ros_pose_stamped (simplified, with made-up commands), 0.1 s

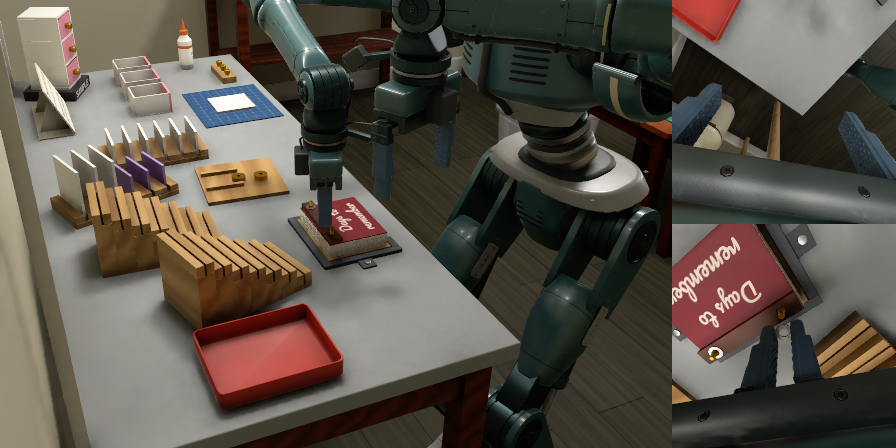R 418 -59 874, 0 -1 -100, 54 84 -1, 14. L 432 158 1041, 0 1 -100, -98 -22 -1, 110. Base. Camera 1005 796 1464, -50 -70 -51, -82 58 0
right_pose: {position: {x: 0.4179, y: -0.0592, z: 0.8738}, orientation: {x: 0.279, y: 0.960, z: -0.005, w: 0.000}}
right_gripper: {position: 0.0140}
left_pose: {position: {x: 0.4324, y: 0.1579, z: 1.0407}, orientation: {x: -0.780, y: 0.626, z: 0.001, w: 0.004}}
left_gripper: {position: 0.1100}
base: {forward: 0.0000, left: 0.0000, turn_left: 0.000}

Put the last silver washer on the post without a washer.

right_pose: {position: {x: 0.4091, y: -0.0542, z: 0.8698}, orientation: {x: 0.279, y: 0.960, z: -0.005, w: 0.000}}
right_gripper: {position: 0.0070}
